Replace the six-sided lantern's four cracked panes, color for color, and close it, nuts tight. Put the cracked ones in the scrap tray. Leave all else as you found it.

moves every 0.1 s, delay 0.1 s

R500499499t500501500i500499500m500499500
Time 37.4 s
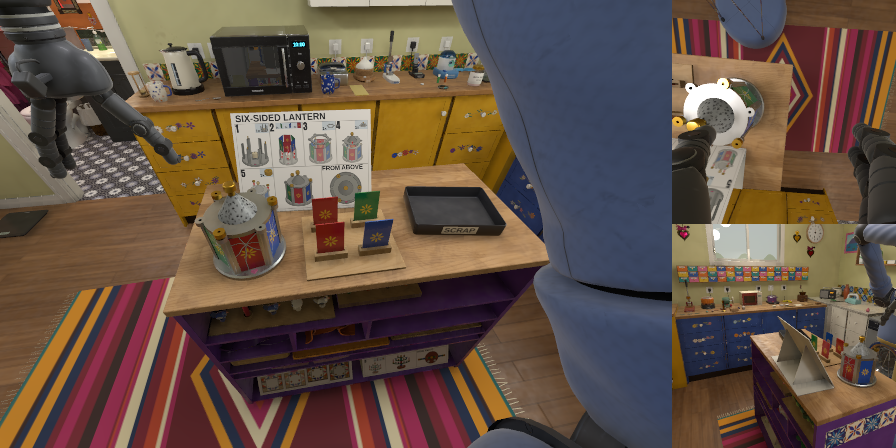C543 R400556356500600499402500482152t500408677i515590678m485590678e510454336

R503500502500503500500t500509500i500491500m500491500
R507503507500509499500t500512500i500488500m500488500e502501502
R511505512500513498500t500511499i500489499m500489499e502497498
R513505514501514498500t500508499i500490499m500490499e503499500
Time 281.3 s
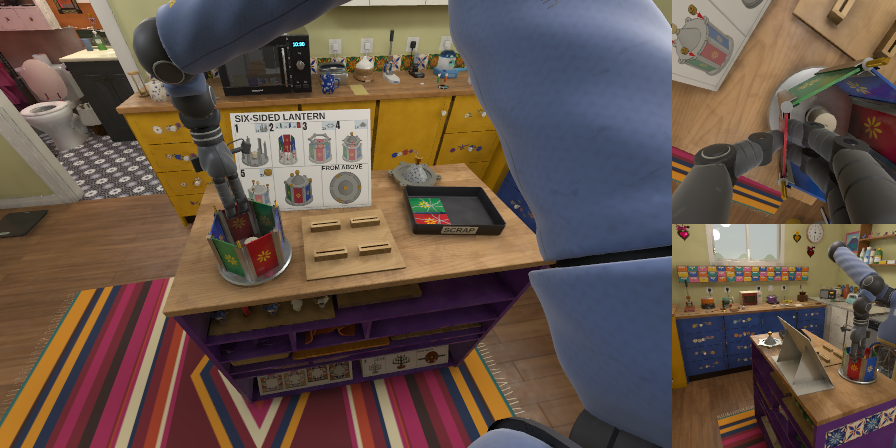C543 R433604379505600493559492420000t500489676i515510679m485510678e531478362

R499488498t500497499i500503499m500503499
R500479499500501499500t500497499i500504499m500504499e499488492
R503467501500502499500t500488500i500512500m500511500e503482489
R509459504500504500500t500481501i500520501m500519501e512480489
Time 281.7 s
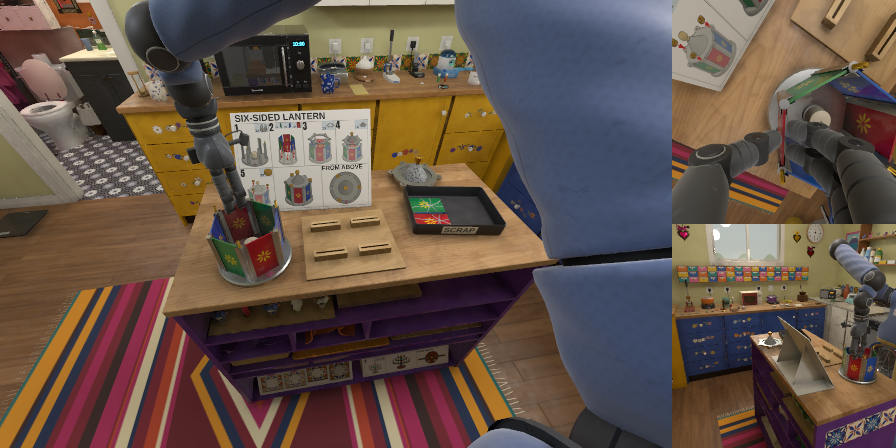C543 R434595380505600493558491419010t500483676i515515678m485516677e532472358

R527464515501510500500t500475501i500525501m500524501
R544474524501517500500t500474500i500527500m500527500
R552479529500520500500t500473500i500527500m500527500
R553479530500520500500t500473499i500527499m500527499e546497500
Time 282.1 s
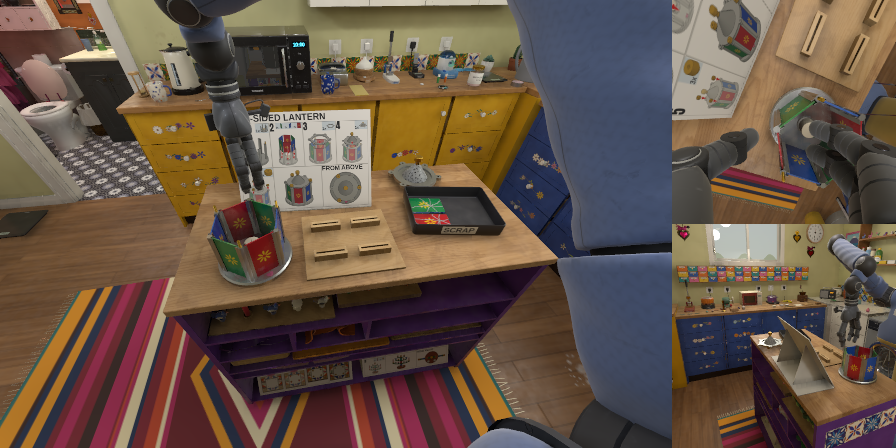C543 R451582390503600493538493408074t500450677i515547679m485547679e550468357

R551479529501520500500t500476499i500527499m500527499e543496497
R549478527501520499500t500475500i500527499m500524500e539497496
R550478527501520499500t500473499i500521500m500524500e536497494
R551479528501520499500t500476497i500523496m500523496e530487486
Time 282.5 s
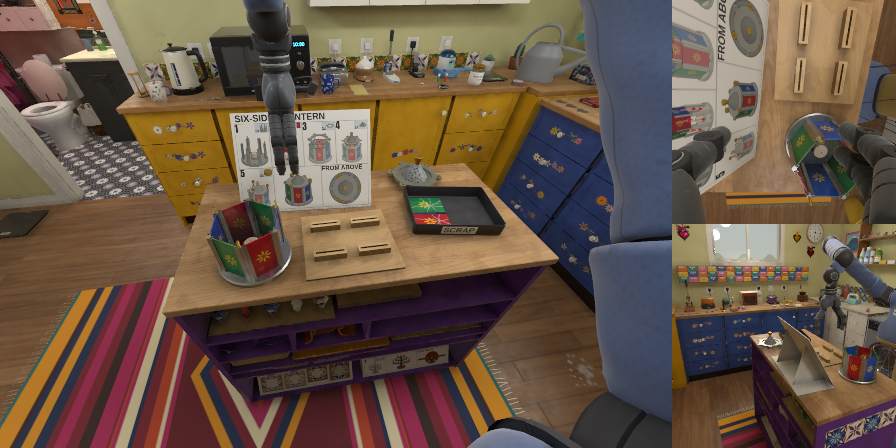C543 R474573403500600494508494401142t500416677i515581678m485580679e570465355

R551479528501520499500t500485495i500519494m500519494e526485484
R551477528501519499500t500492497e526493489
R551478528501519499500t500494497e525499493
R551480529501520499500i500502499e522500494
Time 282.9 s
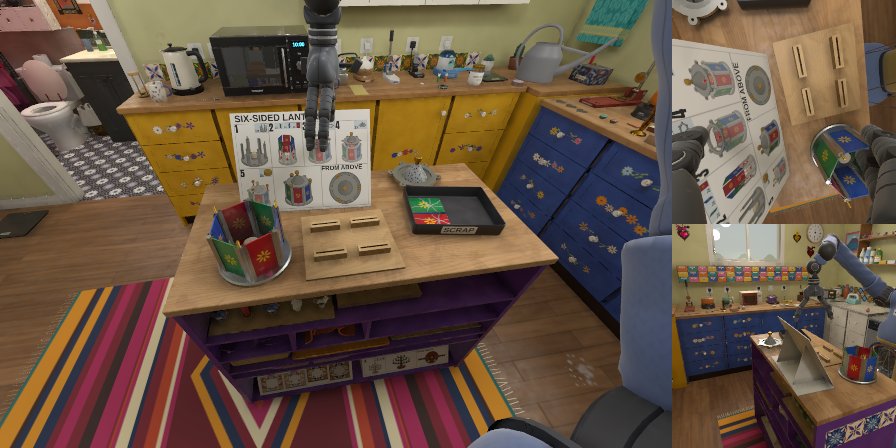C543 R497564416499600495477494403152t500400672i515599673m485598673e583461349

R550483529502520498500t500499499e517497493
R550490528502520498500t500501500e511494492
R549505527501519498500e514504498
R548520527501519498500e519517508
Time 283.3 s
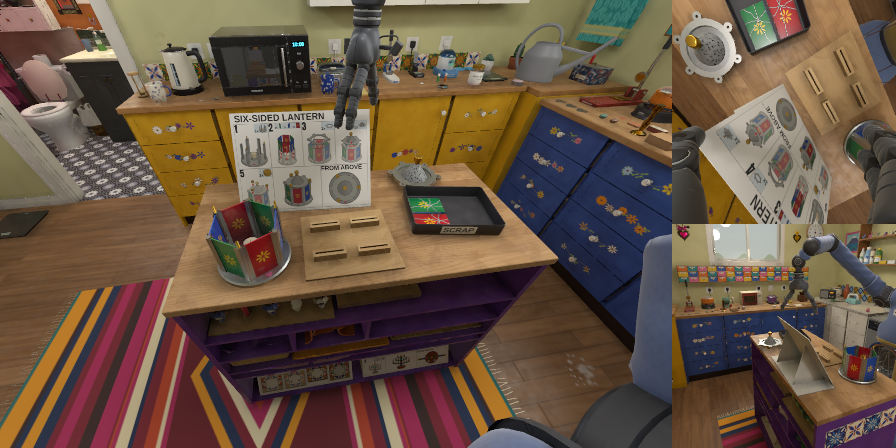C543 R520561430498600496449496414152t500399671i515600673m485599673e591460345

R548529527501519499500e521524512
R548530527501518499500e521525512
R546530526502518498500e519526512
R544531524502518498500e520531514
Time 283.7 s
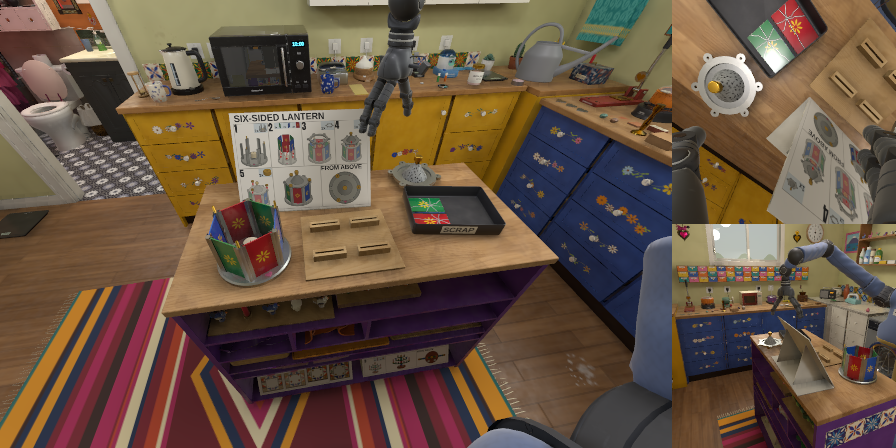C543 R542575442499600497426497433152t500399671i515600673m485599673e601471349

R541536522501516499500e519535516
R538542521501514499500
R533547519501513499500
R528550516501512499500
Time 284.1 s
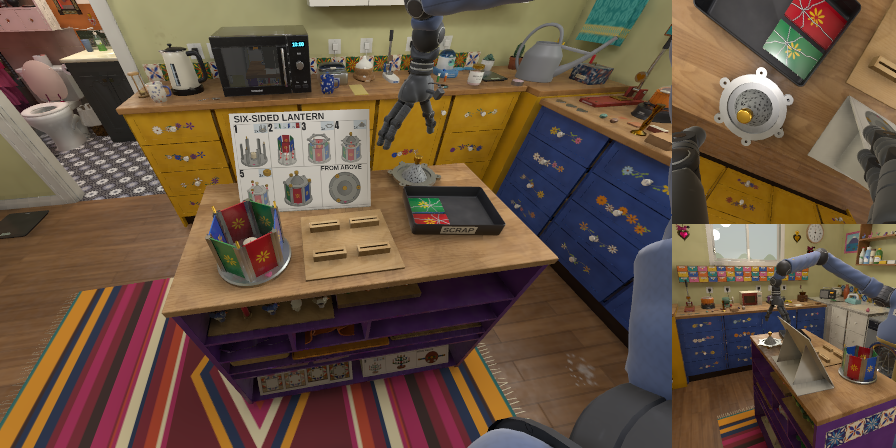C543 R559594452499600497412498452152t500399671i515600673m485599673e608485356

R525547514501510499500
R522542512502508499500
R515530508502506499500
R509519504501504499500e505524508
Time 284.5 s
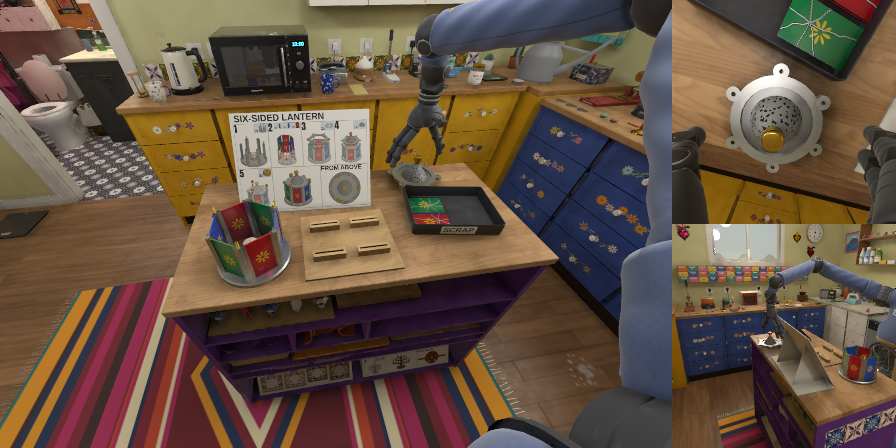C543 R570613457500600498407499464152t500399671i515600673m485599673e612497360

R503508502501502500500e504518506
R501502500e501509503
Re498505503
hold
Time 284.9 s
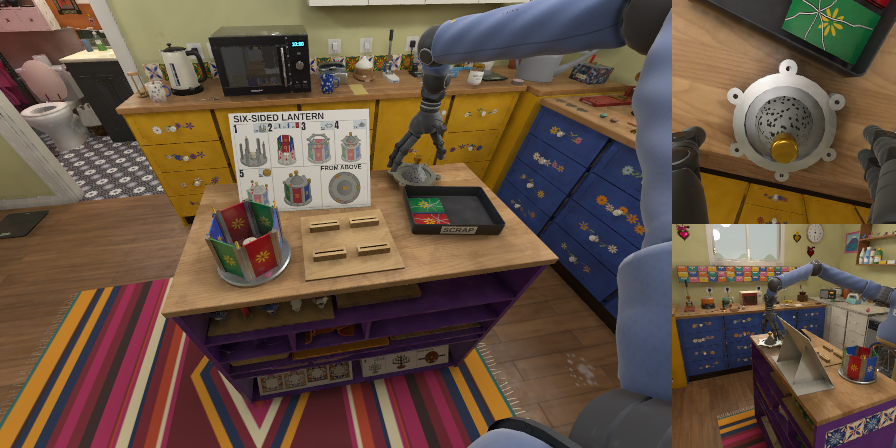C543 R571616458500600498406500466152t500399671i515600673m485599673e614501361

R499499499t500504503i500496503m500497502
R499505499t500505503
R499512499t500505503i500495503m500496502
R499518498t500501500i500498501m500501500
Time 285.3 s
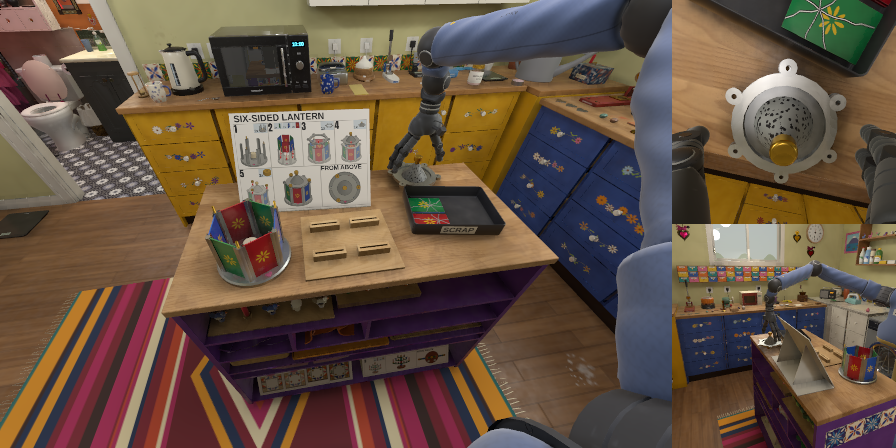C543 R571619459500600499406500466152t500404674i515596675m485596675e614503361

R499520498t500505502i500495502m500497501
R498518498501501500500t500501501i500498501m500498502
R498514499t500503501i500495502m500497501
R499507499t500510504i500491504m500492504
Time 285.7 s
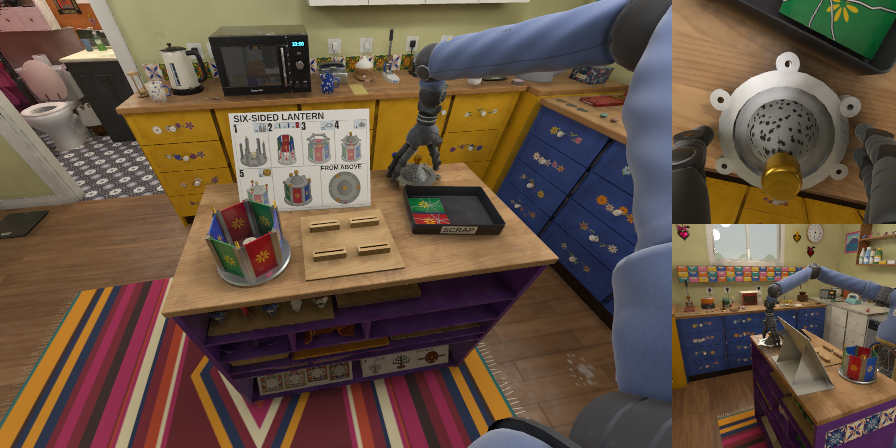C543 R570627458500600499406500467152t500406676i515592677m485594676e615508363

Rt500499500i500501500m500499501
Rt500496498i500504498m500501500
Rt500494498
Rt500498499
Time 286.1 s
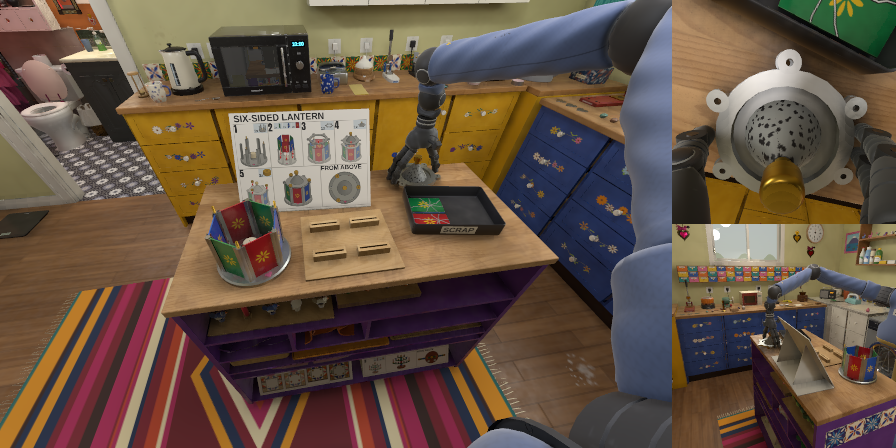C543 R570628458500600499406500467152t500405675i515592677m485593677e615508363

hold
R500498499
hold
R500498498
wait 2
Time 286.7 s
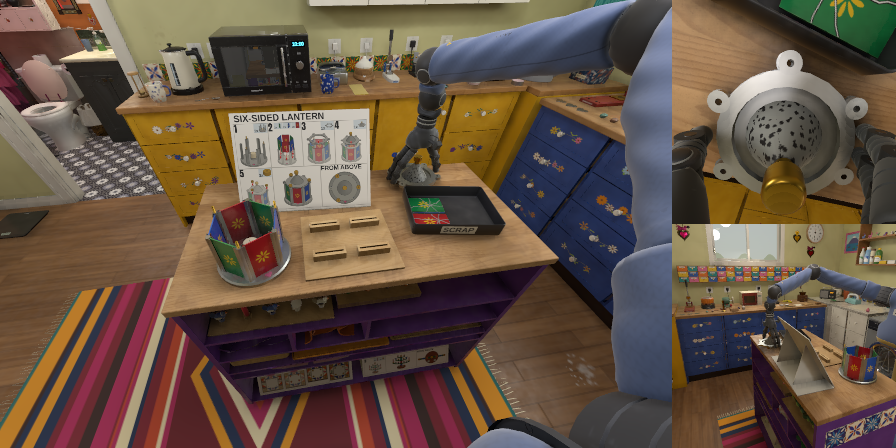C543 R571628458500600499406500467152t500405675i515593676m485593677e616508363

R499498499
Rt500508502i500493502m500491502
Ri500490502m500489502
Rt500507501m500493501
Rt500499500i500499500m500500501
Rt500513504i500492503m500491503
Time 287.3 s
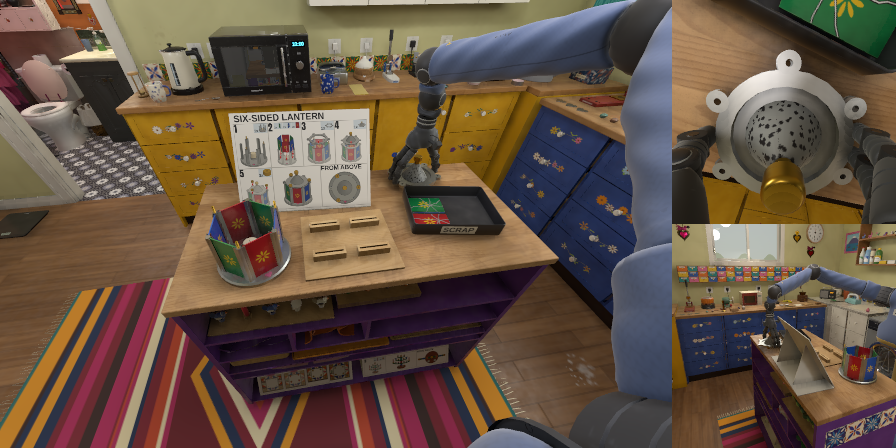C543 R571628458500600499406500467152t500411676i515586678m485586678e616508363

Rt500526507i500481505m500479505
Rt500536507i500473506m500472505
hold
R499494499t500534506
R500486499
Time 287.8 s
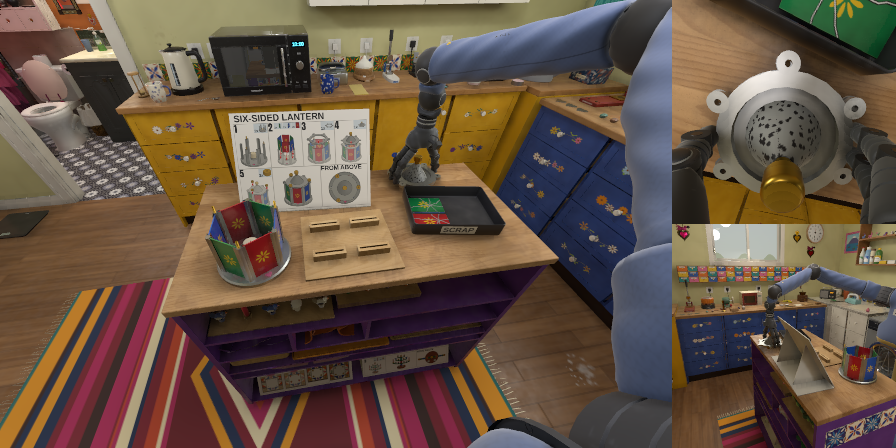C543 R571628458500600499406500467148t500413678i515584679m485584679e615508363

R500476499t500533506i500476505e495490499
R499469498e494486498
R498465498t500531506i500477505m500475505e493486498
R499466499
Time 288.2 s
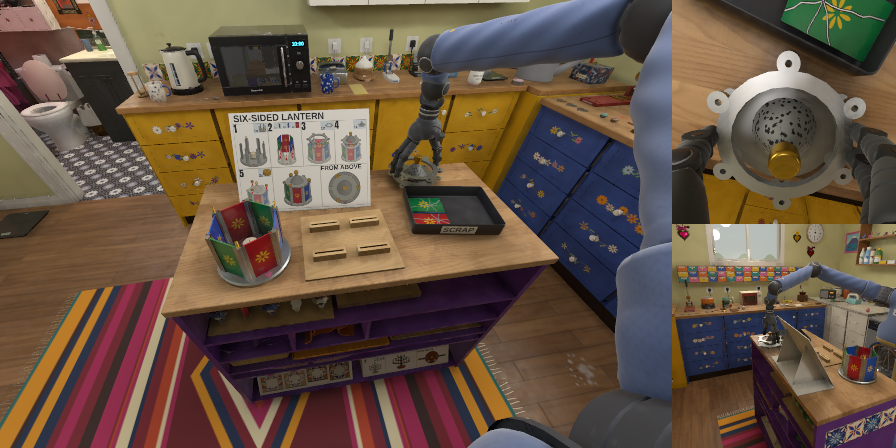C543 R571617458500600500406500467148t500414678i515584679m485584679e615501360

R497463497500499499500t500530505i500478504m500476504
R492458493m500477504
R484451488500497500500
R477447483499496500500t500529506i500479505e489474492
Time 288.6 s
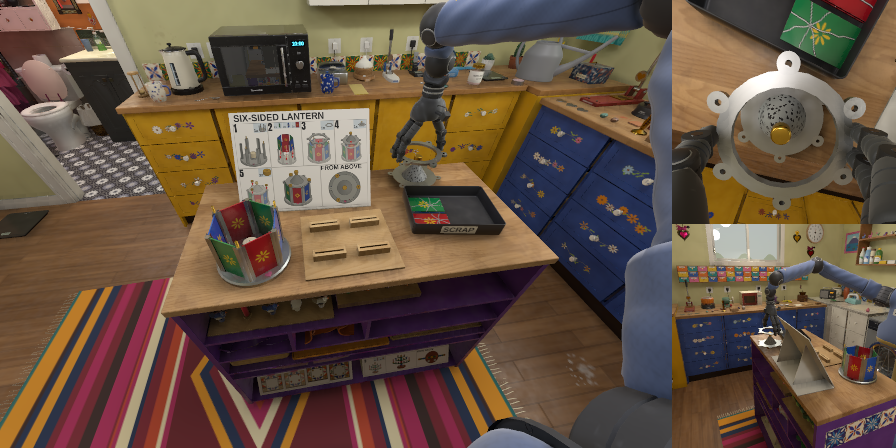C543 R569600456501600500406500465148t500414677i515584679m485584678e614492356

R474445480499496500500t500527506i500480505m500478505e485471492
R473445480499495500500t500526505i500481504m500479504e485473492
R472447479499494500500t500525505m500480504e480466489
R470449478499494500500i500482504e475460485
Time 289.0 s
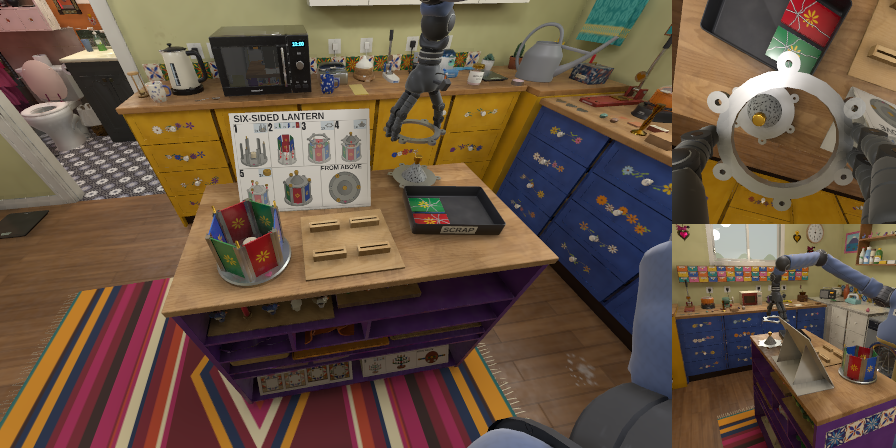C543 R557576449500600500409500458148t500414677i515584679m485584678e609477350

R464456473500494499500e474460482
R457469468500493499500t500524505i500483504e479470485
R453483464499491500500m500481504e486483492
R451495464499491501500t500523505e491493498
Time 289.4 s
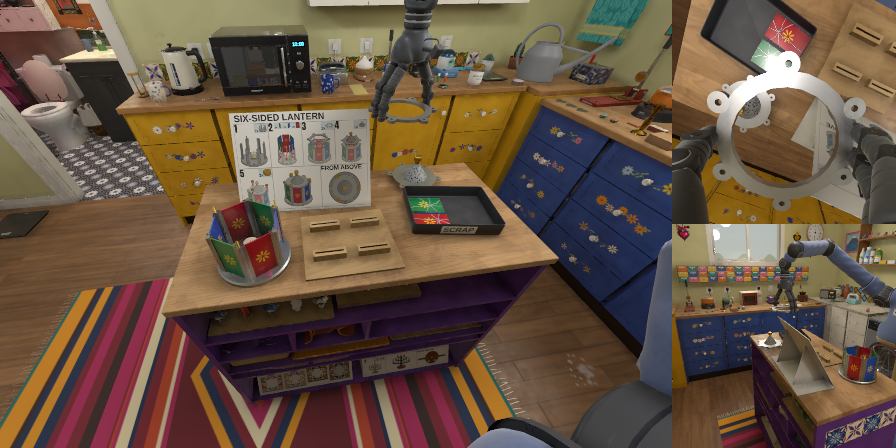C543 R541560436501600500414501449148t500413677i515584679m485584678e601462343

R451504464499491501500e492497502
R450508462499491500500e491500504
R448511461499491500500e489502507
R449513462499490501500e487503508
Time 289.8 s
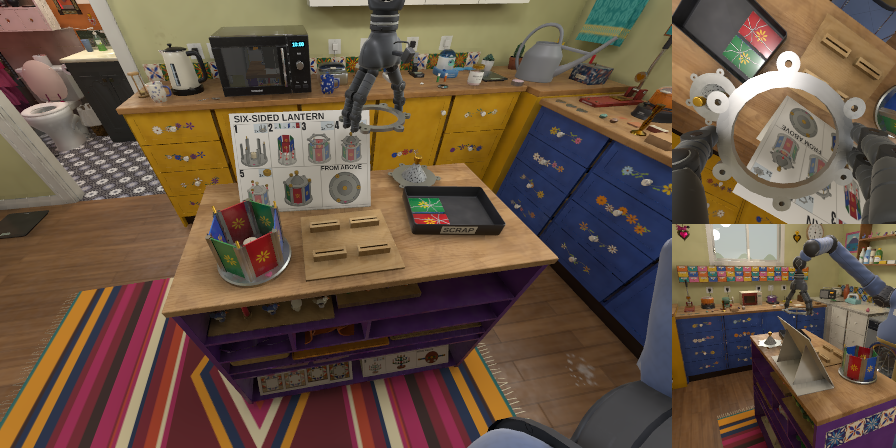C543 R519563420502600500422501437148t500413677i515584679m485584678e596460343

R450514463500490501500e486504509
R451515463500491501500e483505510
R451514464499491501500e480504511
R451514464499491501500e477504511
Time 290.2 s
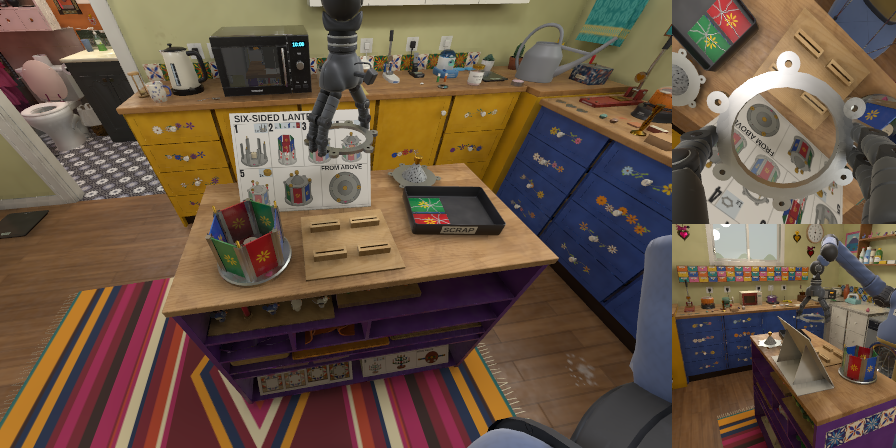C543 R498569404502600500432502427148t500413677i515584679m485584678e587460346

R450515463499491501500e474505511
R450515463499491501500i500484504e472506511
R451514464500491501500e470505511
R451514463500491501500e467505511
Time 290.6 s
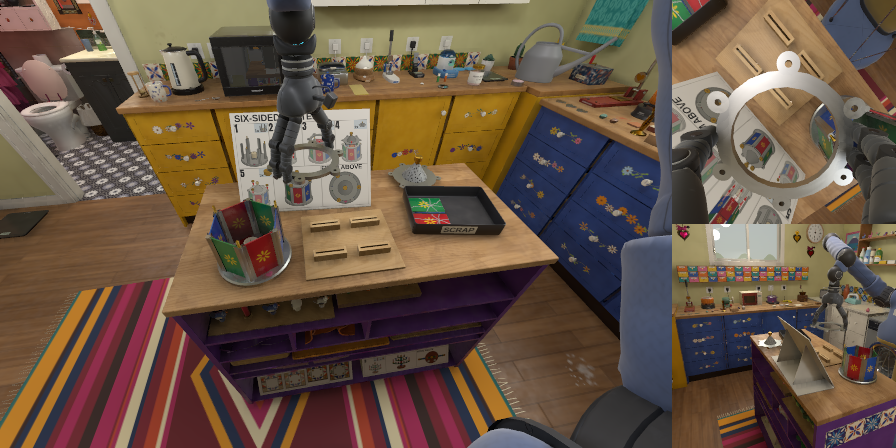C543 R476576388502600500443501418148t500413677i515584679m485584678e573460350

R451514463499491501500e467513515
R450515463499491501500
R454514466500491501500
R459512469500492501500
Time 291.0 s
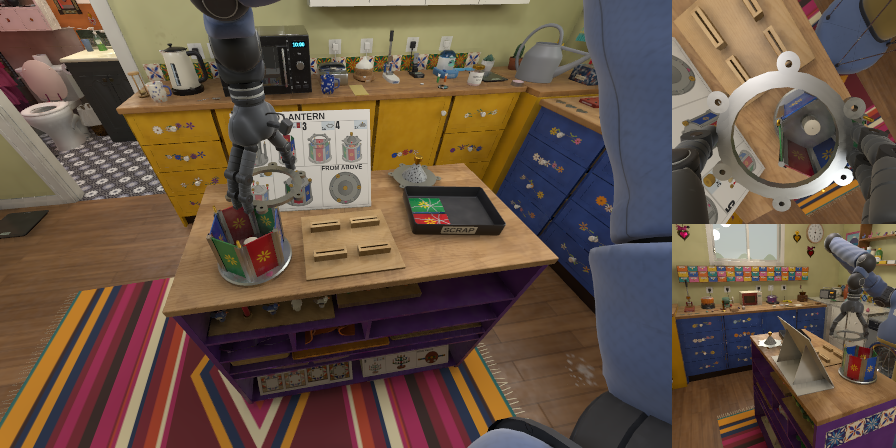C543 R455584372502600500455501411148t500413677i515584679m485584678e556464355

R470513477499495501500
R486516490e487510507
R497514498500499501500
R500506499
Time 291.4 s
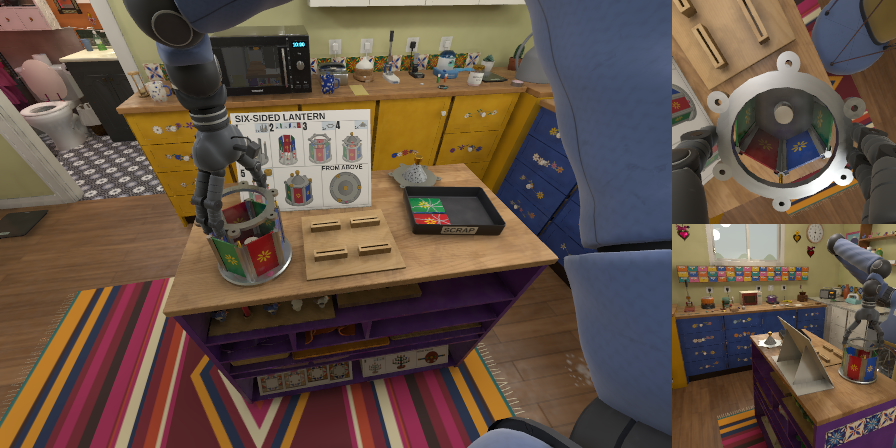C543 R445590365501600500461500408148t500413677i515584679m485584678e548467357

hold
hold
hold
hold
hold
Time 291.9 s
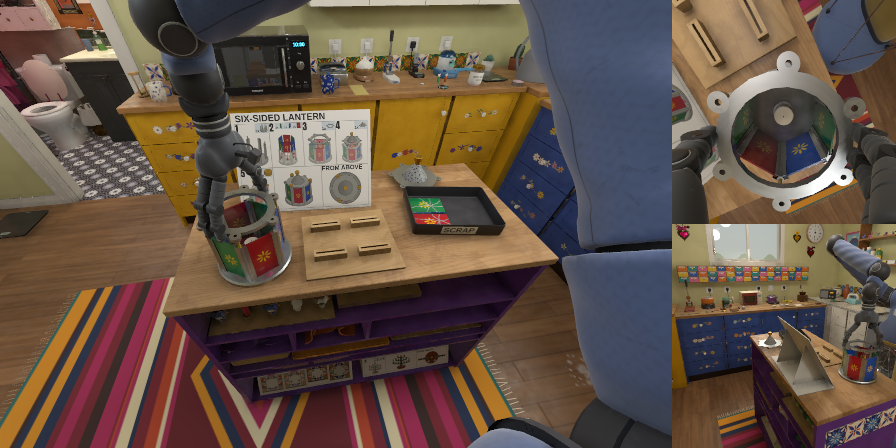C543 R445591365501600500461500408148t500413677i515584679m485584678e548467357

hold
R499499499
hold
R499499499
hold
R499500499
R500502499500501498500
R500505499499502497500
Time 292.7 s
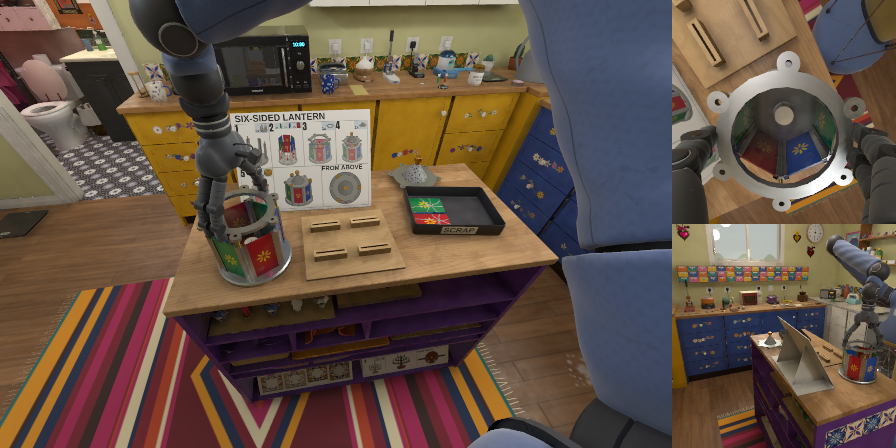C543 R445592365501600500461500408148t500413677i515584679m485584678e547468357

R499506499
R500506500
hold
hold
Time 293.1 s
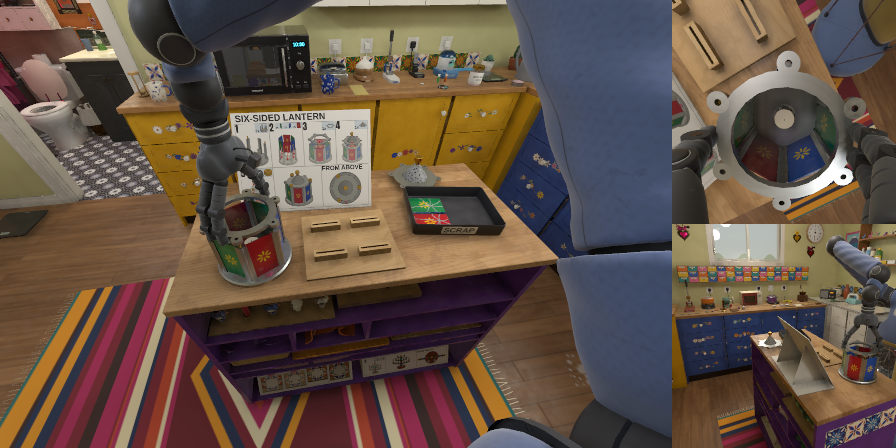C543 R445595365503600499460500408148t500413677i515584679m485584678e546469358

R499499498
hold
hold
hold
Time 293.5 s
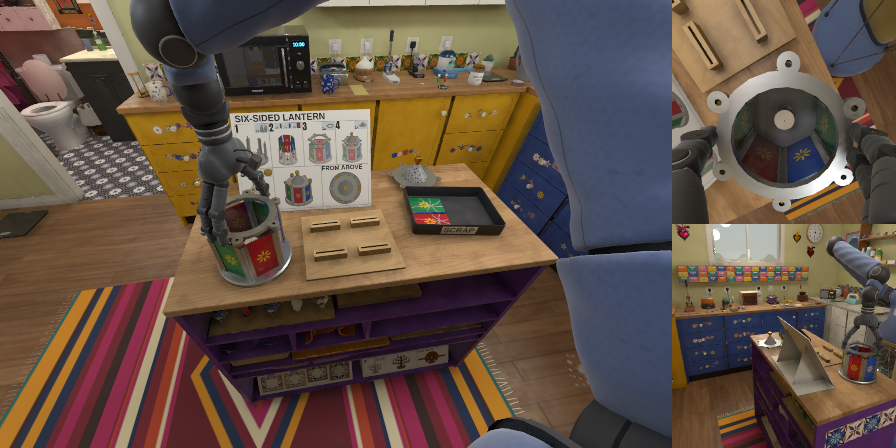C543 R445595365503600499460500408148t500413677i515584679m485584678e546469358

R499502499
R499506499
R499509499
R499508499
R500504499i500485504m500480505
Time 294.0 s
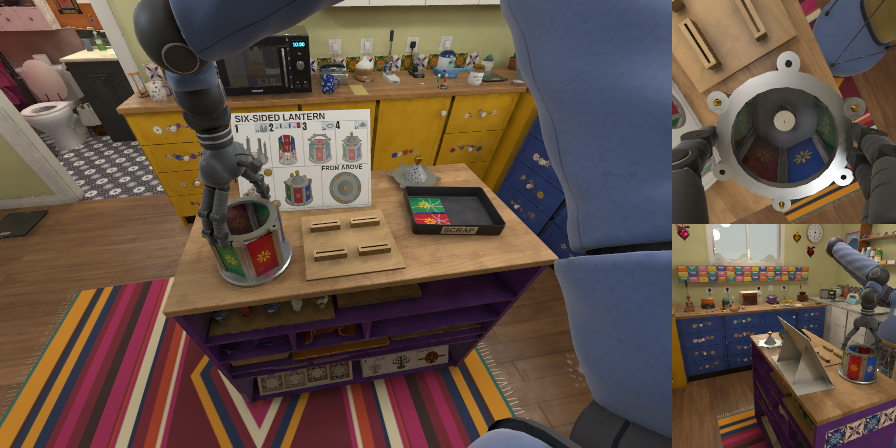C543 R445598365503600499460500408148t500413677i515584679m485584678e545472360

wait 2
Rt500517504i500488503m500484504
Rt500506502i500496501m500495502
Rt500499500i500501500m500501500
Rt500498500i500502500m500502500
Rt500497500i500503500m500503500
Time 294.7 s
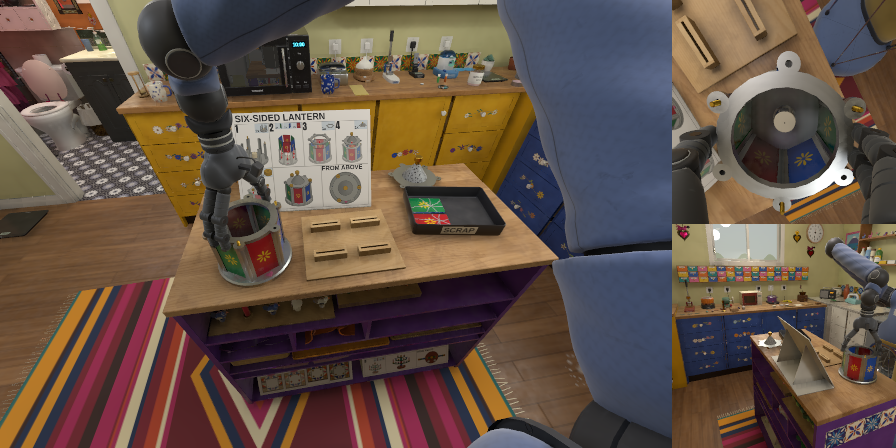C543 R445599365503600499460500409152t500411677i515587678m485587678e545472360

Rt500497500i500503500m500503500
R499499498t500495499i500505499m500505499
Ri500504499
Rt500498499i500503499m500503499
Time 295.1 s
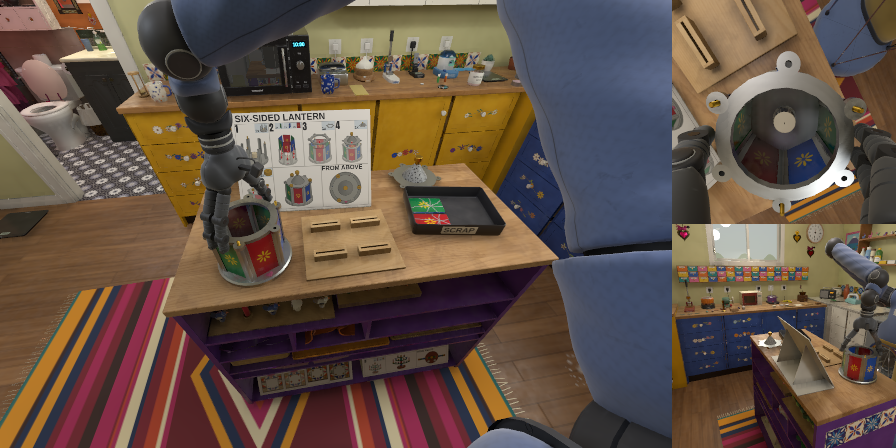C543 R445599365503600499460500409152t500406676i515592677m485592677e545472360

hold
hold
hold
R499499499
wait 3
R499498499
R499492499
R499486499
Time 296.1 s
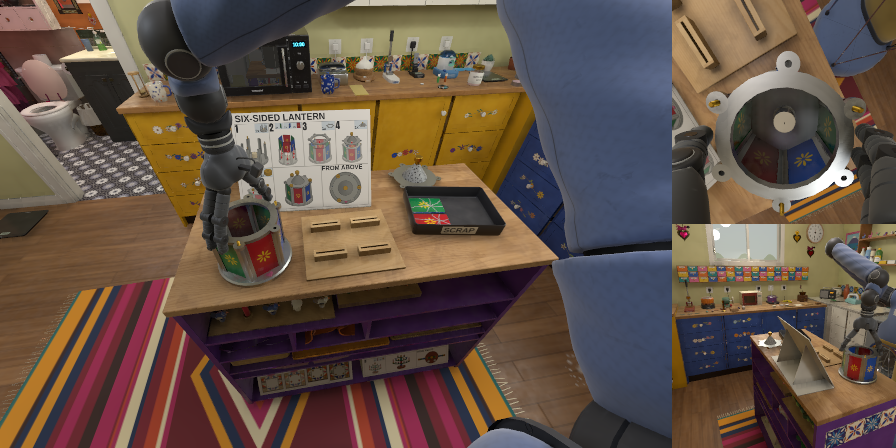C543 R445599365503600499460500408152t500405675i515593677m485593677e545471360

R500480498
R499479498e501488491
R499486499e499492494
hold
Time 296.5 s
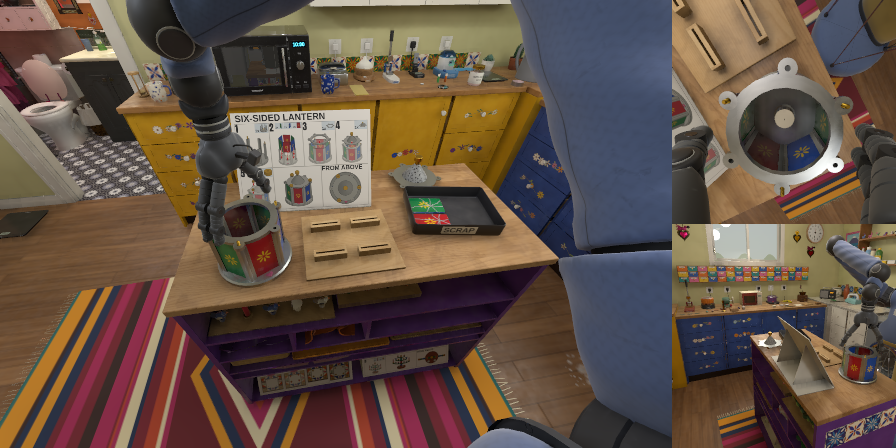C543 R445591365503600499460500409152t500405675i515593677m485593677e546467356

R499499499
hold
hold
hold
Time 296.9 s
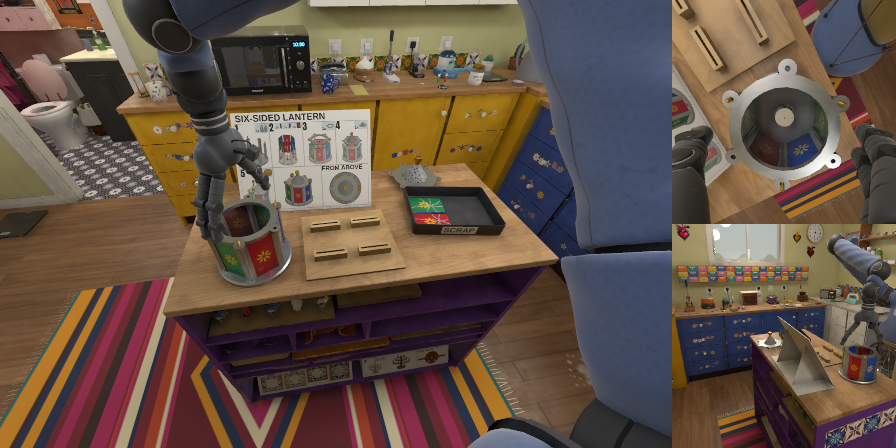C543 R445590365503600499460500409152t500405675i515593677m485593677e547467356

hold
R499499498
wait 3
R513491510500502500500t500511501i500491501m500491501
R529485521500505500500t500515501i500487501m500487501
R542488529500508500500t500513501i500488501m500489501e539499499
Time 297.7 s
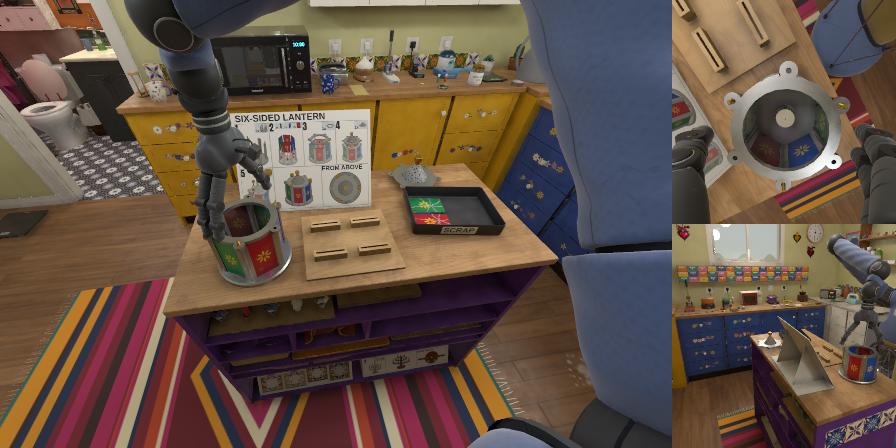C543 R449588368503600499458500409152t500412677i515587678m485587678e554466356

R548493534500509500500t500509500i500488500m500488500e541501499
R549495536500509500500t500506500i500489500m500488500e542504500
R549496536501510499500t500505500i500489500m500489500e540505500
R549497536501510499500t500505500i500489500m500488500e537506498
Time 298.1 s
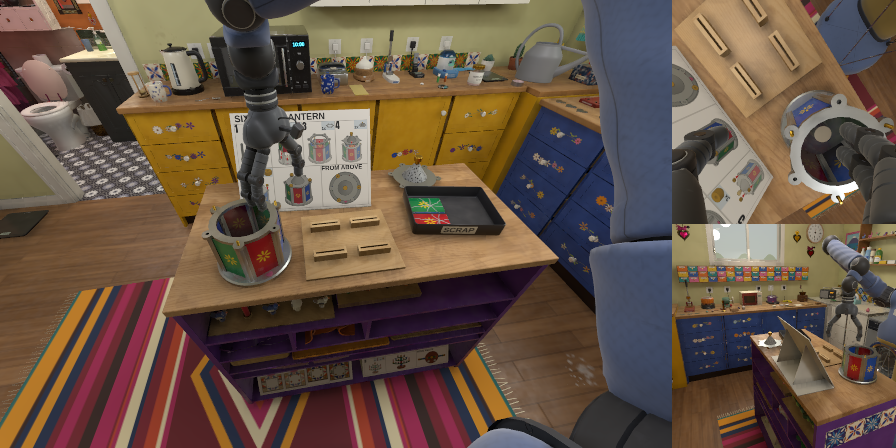C543 R470585384502600498445499416124t500425677i515571678m485571678e573467355

R549496536501509500500t500506500i500489500m500488500e536506497
R549495535501509500500t500507500i500489500m500488500e534506496
R550495536500509499500t500508500i500488500m500488500e531506496
R549496535500509499500t500509500i500488500m500488500e527506496
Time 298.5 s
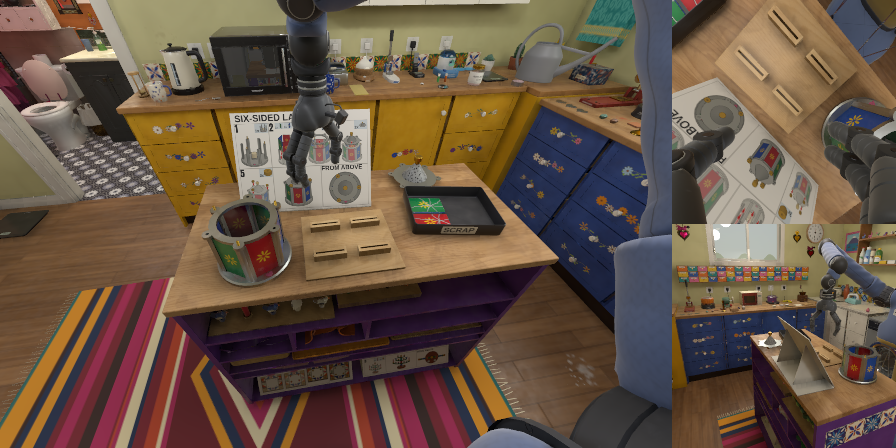C543 R493584400501600498434499425102t500432677i515558678m485557678e589469353

R548496536501509499500t500509500i500488500m500488500e525506496
R549495536502509499500t500509500i500488500m500488500e523507497
R549495536501510499500t500509500i500488500m500488500e521507497
R549495536501510499500t500509500i500488500m500488500e518508498
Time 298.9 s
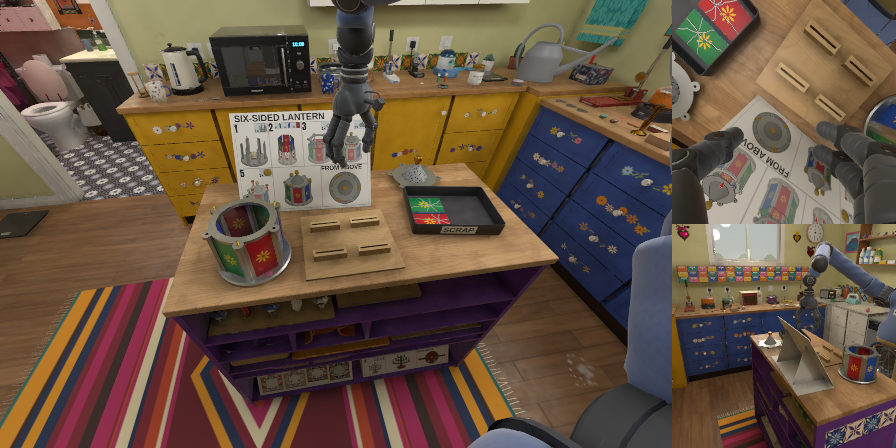C543 R515583417501600498424499435076t500444677i515543678m485542678e600472351

R549496536501509499500t500511500i500488500m500488500e515508499
R549496535501509499500t500511500i500495500m500495500e512508500
R549496536501509499500t500512500i500495500m500495500e509508501
R549497536501509499500t500513500e506509503
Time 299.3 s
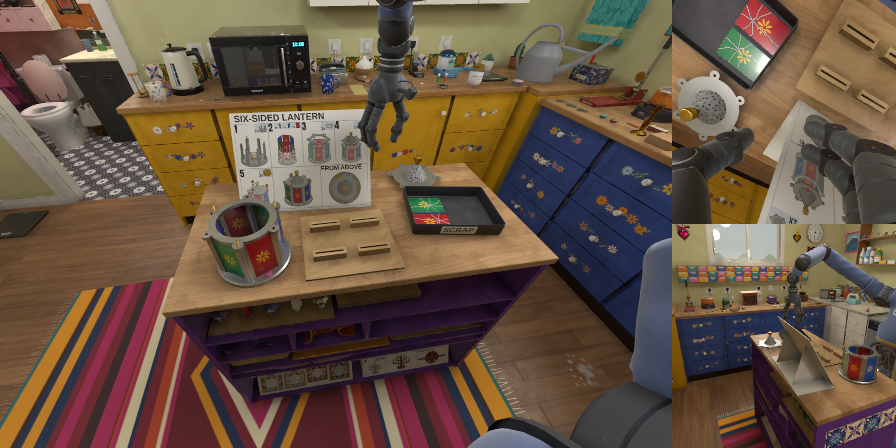C543 R538581434500600498415499447052t500457677i515532678m485531678e606475350

R548501535501509499500t500502500i500498500m500499500e504512506
R544516532501508499500t500508497i500493498m500493498e504519511
R539530529501508499500t500505499i500499500m500499500e505525513
R533536525501507499500t500507498i500496499m500496499e504527514
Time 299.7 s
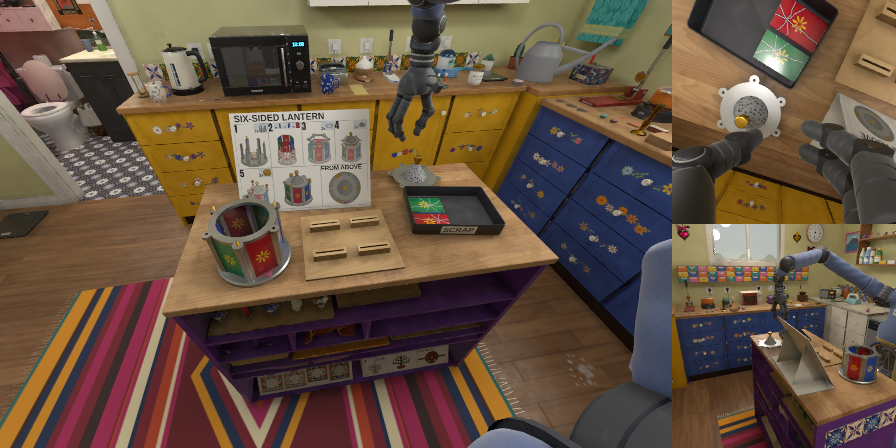C543 R559587449500600498409499459037t500467676i515526677m485526677e609482354

R528534521502505499500t500512497i500492498m500493498e504526513
R520525515502504499500t500500501i500501500m500501500
R512515508t500497502i500505501m500505501
R505506503501501500500
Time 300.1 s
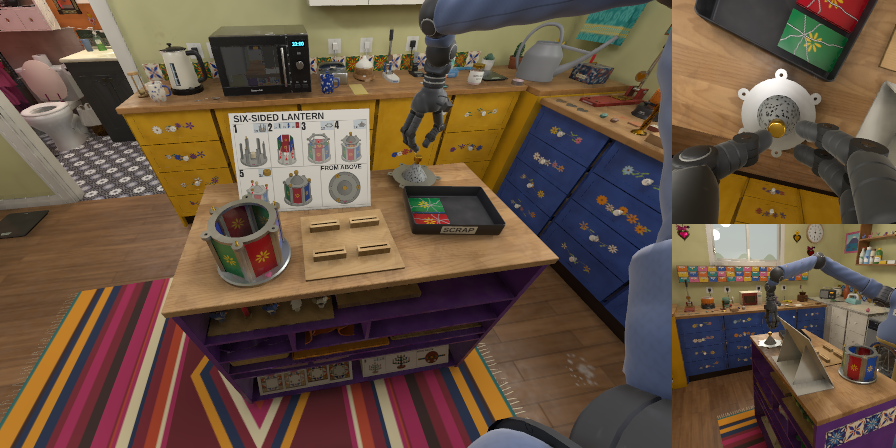C543 R570600458500600498406499466028t500473675i515524677m485524677e610490357

R500501500
hold
hold
R499503499
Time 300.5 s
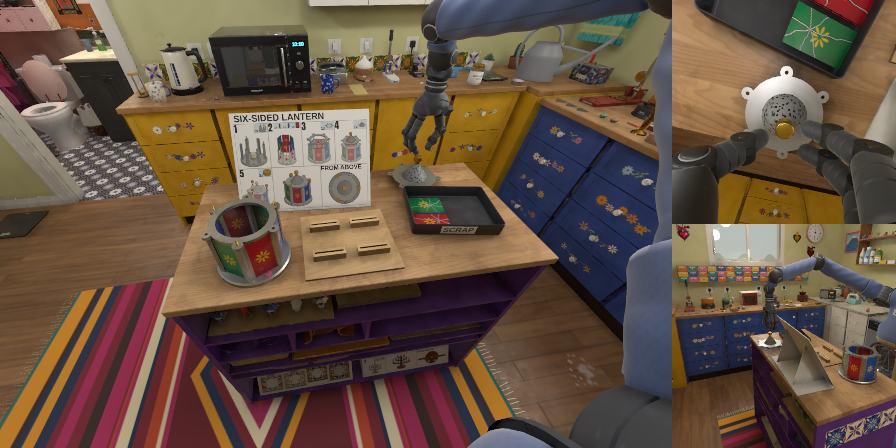C543 R571601459500600499406499466035t500470676i515528678m485528678e611490357

R499509499t500504499i500498500m500498500
R499515499t500502500
R499516499501500499500t500505499i500496500m500497500
R499514499t500499500i500501500m500501500e504519507
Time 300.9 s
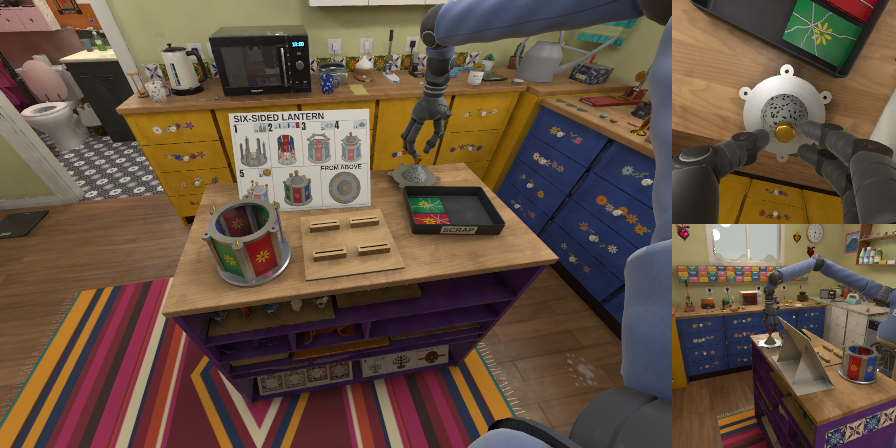C543 R571607459500600499406500466031t500473676i515527678m485527678e611494359

R499511499i500501500m500500501e505520507
Rt500498501
R500500499
hold
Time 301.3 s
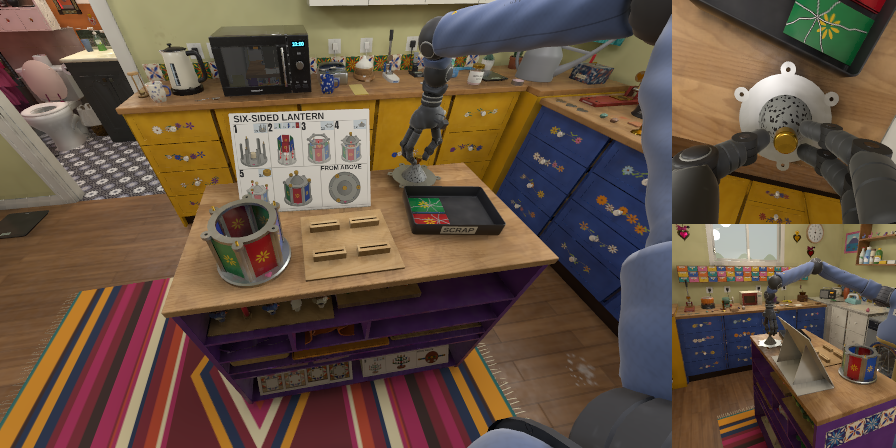C543 R571612459501600499406501466032t500472676i515527678m485527678e613498359

hold
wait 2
Rt500505500i500492501m500494500
Ri500491501
R499498498t500505500i500495500m500494500
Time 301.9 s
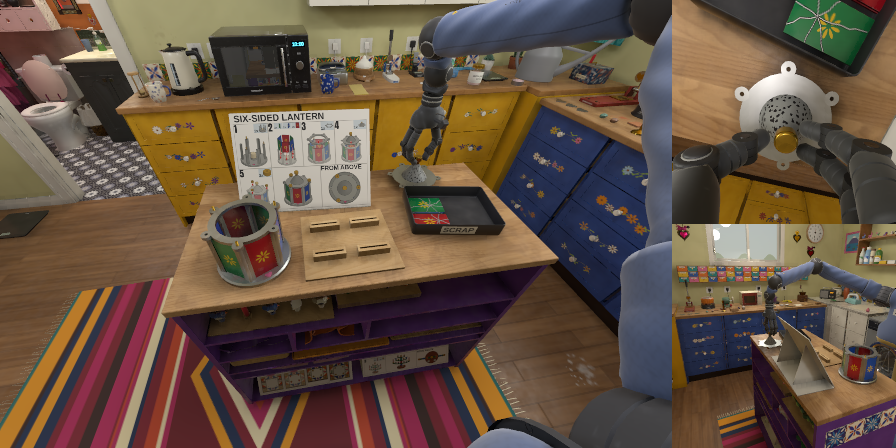C543 R571611459501600499406500466027t500474677i515524679m485524679e613498360

Rt500505500i500496500m500495500
Rt500505498i500495498m500496498
Rt500510496i500490497m500492497
R499494499t500513495i500488496m500490496
